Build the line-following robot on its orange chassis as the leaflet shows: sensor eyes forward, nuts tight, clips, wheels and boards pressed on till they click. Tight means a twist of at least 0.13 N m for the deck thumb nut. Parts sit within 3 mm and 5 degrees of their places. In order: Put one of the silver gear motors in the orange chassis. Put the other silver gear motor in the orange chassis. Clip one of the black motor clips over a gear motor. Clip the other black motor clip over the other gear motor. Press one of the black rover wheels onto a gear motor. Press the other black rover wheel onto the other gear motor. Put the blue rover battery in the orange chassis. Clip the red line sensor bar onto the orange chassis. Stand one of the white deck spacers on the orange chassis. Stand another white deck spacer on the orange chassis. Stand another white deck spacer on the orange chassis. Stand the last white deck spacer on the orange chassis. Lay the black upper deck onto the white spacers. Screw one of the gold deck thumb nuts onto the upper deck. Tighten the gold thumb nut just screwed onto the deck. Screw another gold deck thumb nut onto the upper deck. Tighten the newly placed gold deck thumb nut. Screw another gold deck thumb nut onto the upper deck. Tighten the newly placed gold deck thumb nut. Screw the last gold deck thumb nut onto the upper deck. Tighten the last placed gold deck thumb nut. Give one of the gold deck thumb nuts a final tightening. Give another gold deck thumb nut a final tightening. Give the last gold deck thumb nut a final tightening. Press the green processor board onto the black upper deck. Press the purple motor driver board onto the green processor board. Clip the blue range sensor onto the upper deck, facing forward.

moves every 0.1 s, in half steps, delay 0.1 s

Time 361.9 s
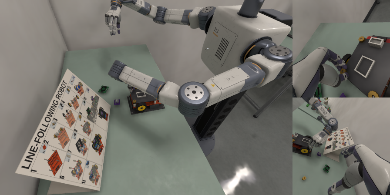C547 R460596468495594466488466407096t516489623i522603625m506603625r490540566l478539559e531592534 L486647403500600500472500404009t518467624i525445625m506442625r490457556l478458551e543594336

Rt499499500m500502500
Lt492479491i497508496
R502510496502496501500t499512501i500490501m500489500 Lt495488496i498504498m500506497
R506526487503488503500i500488501m500488500 Lt500499500i500501500m500501500
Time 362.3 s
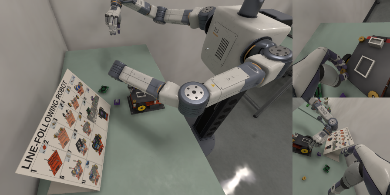C547 R460596468495594466488466407096t515487623i524606624m506606625r490540566l478539559e531592534 L486647403500600500472500404009t518467624i525445625m507442625r490457556l478458551e543594336

R511556474510474507500t500513501i500487500m500488500 L495498502t500502500i501498500m500498500
R516592463517452512500t500513500i500489500m500488500 Lt500503500i501497500m500496500
R519616458522434514500t500513500i500488500m500488500 Lt498507500i500489500m500491500r500501502l500501501
R518620455524426515500t500512500i500488500m500488500 Lt497506500i499489500r500501504l500501504
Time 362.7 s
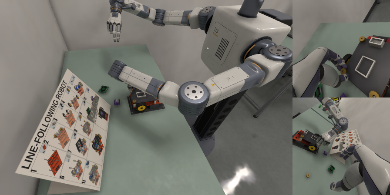C547 R463607464496596472507472404073t515503624i524590625m506591625r490540566l478539559e528596530 L486646403499600500472500404014t519470625i525442625m507440625r490457556l478458551e543594337

R520614456525424513500t500511500i500489500m500488500e457516428 L500488500t497504500m500496500r500503505l500501503
R522616455526420510500t500510500m500489500 L502464501t498499500i499496500r500501506l501501505
R521614459524424506500t500503500i500495500m500495500 L507444484502490501500
R520614461521432503500t500502500i500496500m500497500 L517434453508470506500i499501500r500499503l500500503
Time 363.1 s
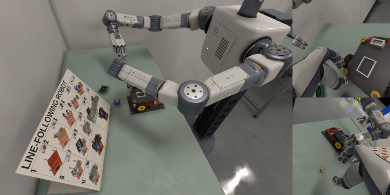C547 R467632456499599488559491420043t515518624i524576625m506575625r490540566l478539559e520601515 L485643403500600500472500404028t516476625i524432625m507433626r490460561l478460555e542592336

R517604466517448501500t500499500i500499500 L524438421517450510500i500501500r500500502l500500502e574488369
R513584475511468500500t500504499i500498499m500497499r500500499 L532456405524438511500r500500502e601496357
R508554488506484501500t500503500i500499500m500499500r500500501 L536472404527432508500
R501526498t500504500i500497500m500498500r500499500 L536480409529432504500r500500501l501500501
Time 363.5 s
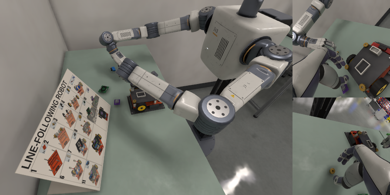C547 R471653449500600499585499447038t515519624i524573625m506572625r490540566l478539559e516606501 L489631390492599509503509400026t516474625i524433625m507433626r490460565l478460558e556589314

R499508502t501508499i500495500m500496499r500500498l501500498 L533480405530434502500
Rt500499500i500501500m500501500r500501500l501500500 L536478395530438500500
Rt500498500i500502500r500500501 L538476385527452499500l500501501e627492436
L539476384513476499500e605482455
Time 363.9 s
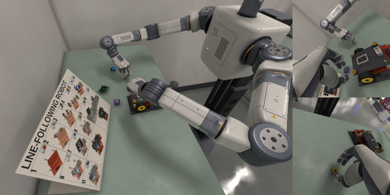C547 R471657449500600500586500449029t516526624i524569625m506569624r490540565l479539558e516606499 L496627370482596524547529417026t516474625i524433625m507433626r490460566l479460559e582591293

Rl500500501 L535476391
L530480404500500500500
L522486431
L511492465
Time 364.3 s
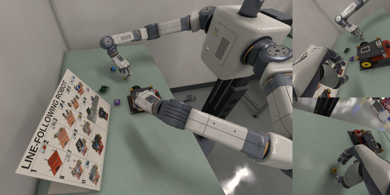C547 R471656449500600500586500449035t515522624i524572625m506572625r490540566l479539560e516606499 L504622348479594527556535424026t516474625i524433625m507433626r490460566l479461560e601588286

L502498490
hold
hold
R499514502t500504500i500496500m500496500
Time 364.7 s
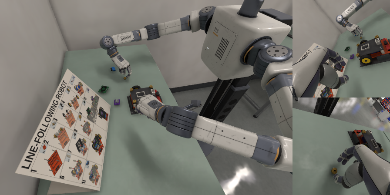C547 R471656449500600500586500449035t515522624i524572625m506572625r490540566l479539560e516606499 L505621343479594528556535424026t516474625i524433625m507433626r490460566l479461560e604587285

R498528504
R498536504i500496500m500496500
R499530502t500503500i500495500m500496500
R500518500t500503500m500496500
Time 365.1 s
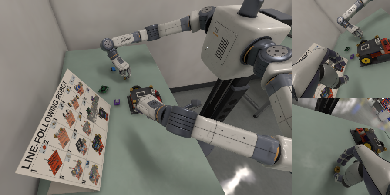C547 R471661449500600500586500449028t515526624i524568625m506568625r490540566l479539560e516608498 L505621343479594527556534424026t516474625i524433625m507433626r490460566l479461560e604587285

Ri500495500m500496500
Rt500503500i500495500m500496500
Rt500503500i500495500m500496500
R499500502t500503500i500495500m500496500
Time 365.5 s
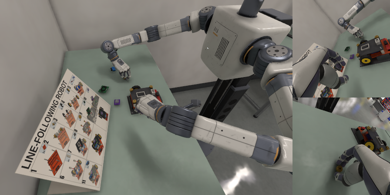C547 R471663449500600500586500449020t515528624i524562625m506564625r490540566l479539560e516609498 L505621343479594527556534424026t516474625i524433625m507433626r490460566l479461560e604587285

Rt500503500i500495500m500495500
Rt499501500i500495500m501500500
Rt499499500i500495500
Rt500502499i500499499m500498499
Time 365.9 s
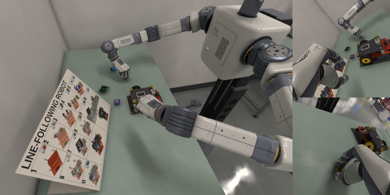C547 R471663450500600500586500449014t515530624i524557626m506560626r490540566l479539560e516609498 L505621344479594527556534424026t516474625i524433625m507433626r490460566l479461560e604587285

Rt501507499i499498499m499495499r500500498l500500499
Rt501509498r500500497l500500497
R501488498t501507498m500497499 L505490494
R505466494500498500500i499497499r500500497l501500497 L511470481
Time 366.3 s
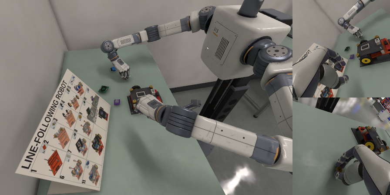C547 R471663450500600500586500449012t515531624i524556625m506560626r490540565l479539558e516609498 L505621344479594527556534424026t516474625i524433625m507433626r490460566l479461560e604587285

R520448474500486500500t500507498i499496498m500496498r500500497e491478505 L522450460
R544442445498466499500r500500497l501501498e484466493 L536438435
R564448421498446499500r500500497l500500498e476454474 L543438423
R572454407500434500500t500509498m500496498l500500498e470440454 L542444425
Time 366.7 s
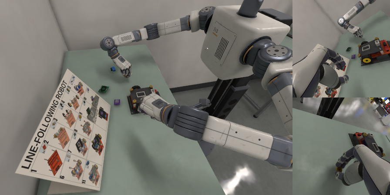C547 R475655444500600500591500459012t516531624i523556625m506560625r490540561l479540555e515605498 L509612336479594527556534424026t516474625i524433625m507433626r490460566l479461560e609584284

R570462411500428500500t500510498m500495498r500501497l500500498e469434438 L530462448501500498500
R567464414499424497500t500511497i499495499l500501498e472432424 L513480475
R564466419499424497500l500501498e478432416
R564466419498422499500m500494498r500501498e485426410
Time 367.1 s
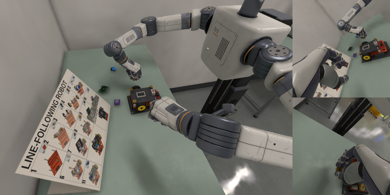C547 R490646426500600500600500508011t516532624i523556625m506560625r490540558l479540553e509592486 L516603325479594528556535425026t515474625i524433625m507433626r490460566l479461560e616581283

R565466417500422500500l500501499e495422404
R566464416500424500500e503432396 Le500494500
R570462413501426498500r499502499e515448393
R574462408498430499500e524446392
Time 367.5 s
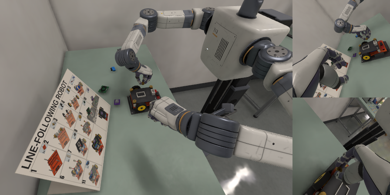C547 R503639409500600499580500560011t515532624i523555626m507560625r490541556l478541551e507577467 L516604325480594528556534424026t515474625i524433625m507433626r490460566l479461560e616581283

R568480416500440500500t500509497i499496498e528474403
R556506429500456500500t500511497e525522424
R540532450498474499500t500509498m499495498e518548449 Le500498500
R517544477498490499500t500508498i500497499m499496498
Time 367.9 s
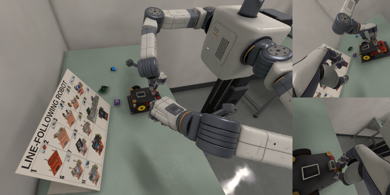C547 R517635392501600499547500588011t515531624i523555625m507559625r490543556l478542551e513573446 L516603325479594528556534424026t515474625i524433625m507433626r490460566l479461560e616580283

R502534496
R499518502i500498499m500496498
hold
L501500498
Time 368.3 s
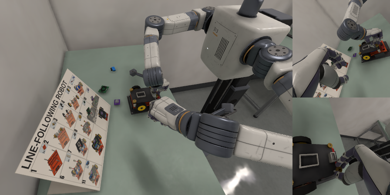C547 R519642389501600499543501590011t515531624i524555625m506560625r490543556l478542551e514579443 L516604325480594528556534424026t515474625i524433625m507433626r490460566l479461560e616580283

R500500500
hold
hold
R497502501
R496504500
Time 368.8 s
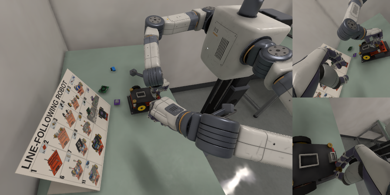C547 R519642389501600499543501590011t515531624i524556625m506560625r490543556l478542551e514579443 L516604325480594528556534424026t515474625i524433625m507433626r490460566l479461560e616580283

R496506498
R498506499
R500506500
R500504500
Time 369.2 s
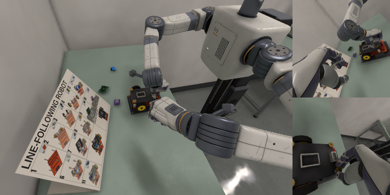C547 R519643389501600499543501590011t515531624i524556625m506560625r490543556l478542551e514579443 L516604325480594528556534424026t515474625i524433625m507433626r490460566l479461560e616580283

R500504500
R500506500
R500506500
R500506500
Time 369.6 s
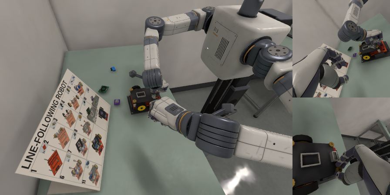C547 R519644389501600499543501590011t515531624i524556625m506560625r490543556l478542551e514580443 L516604325480594528556534424026t515474625i524433625m507433626r490460566l479461560e616580283

hold
hold
hold
R500504500502548501500t500510497i499496499m500494497
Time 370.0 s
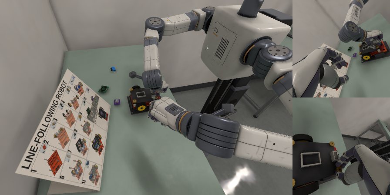C547 R519645389501600499543501590011t515531624i524556625m506560625r490543556l478542551e514580443 L516604325480594528556534424026t515474625i524433625m507433626r490460566l479461560e616580283

R503510499504598502500t500511497e488526536
R502510501502622501500t500512497i499495499m500493497e479526561
R502504501500624500500t500513496i499494498m500492497e475518585
R501504498498626499500t501515495i498493497m499491496
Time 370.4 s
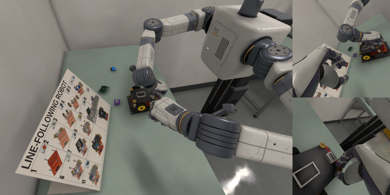C547 R519646389499600500584500554011t515532624i524556625m506560625r490543556l478542551e512584449 L516604325479594528556534424026t515474625i524433625m507433626r490460566l479461560e616580283

R501504498498624499500t502516495m499490496e480512609
R501504498498624499500
R499504497500622500500e492490610
R497504497498616499500
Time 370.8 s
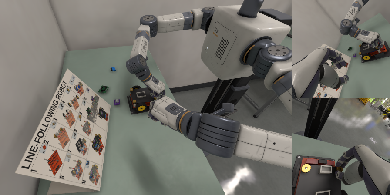C547 R520646389500600501595501469010t515533624i523556625m506560625r490543556l478542551e508586471 L516603325479594528556534424026t515474625i524433625m507433626r490460566l479461560e616580283

R497504497497606501500e500460574
R497504497497588501500
R497504497497568501500e501430522 Le500500500
R497504497499556502500e502410496
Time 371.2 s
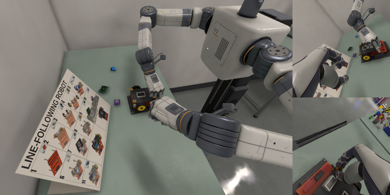C547 R520646388500600501548500412010t516532624i523556625m506560625r490543556l478542551e507579487 L516603325479594528556534424026t515474625i524433625m507433626r490460566l479461560e616581283

R495504498499550502500e504404480
R496504500499548502500
R496504500500548500500t499516495
R496504500502550501500
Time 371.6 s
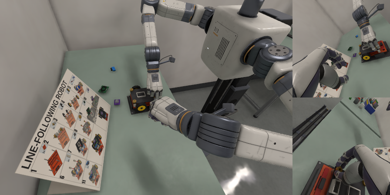C547 R520646388500600500512500401010t517532624i523556625m506559625r490543556l478542551e508561485 L516603325479594528556534424026t515474625i524433625m507433626r490460566l479461560e616580283

R496504500502552501500
R496504500501552503500
R496504500499552502500
R494504499501568503500
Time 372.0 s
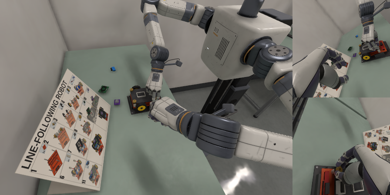C547 R520646388501600500476501403010t516532624i523556625m506559625r490543556l478542551e508562485 L516604325479594528556534424026t515474625i524433625m507433626r490460566l479461560e616580283

R493504501501594503500e493548462
R493504501501614503500
R493504501501622503500t498516495m500492496e499544403
R493504501501626503500e508538390
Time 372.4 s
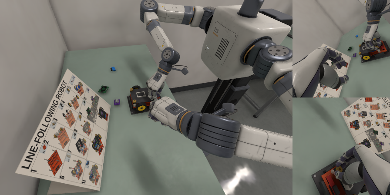C547 R519646387501600500424501435010t516532624i523556625m506559625r490543556l478542551e507572478 L516603325479594528556534424026t515474625i524433625m507433626r490460566l479461560e616580283

R493504501503624503500
R495502502503596503500i499495499
R497502503504550502500
hold
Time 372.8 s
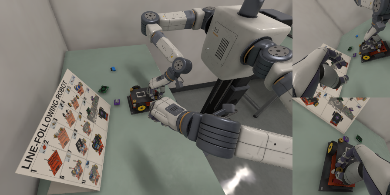C547 R519646387501600499401501511010t514531624i523554625m506559625r490543556l478542551e509580459 L516604325480594528556534424026t515474625i524433625m507433626r490460566l479461560e616580283

R497502503502502501500
Rt502517494
Rt502513496i500497498m499494497
Rt500504499i500499499m500498499
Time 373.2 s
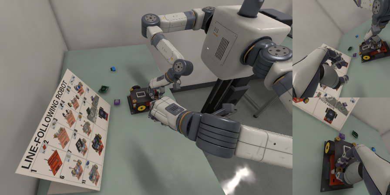C547 R519646387500600499402501519011t513531624i523554625m507559625r490543556l478542551e509581457 L516603325479594528556534424026t515474625i524433625m507433626r490460566l479461560e616580283

Rt500499500i500501500m500501500
Rt499497500i500503501m500503500
Rt500496500i500505501m500505500
Rt500495499i500512500m500506500r500498504l501498502
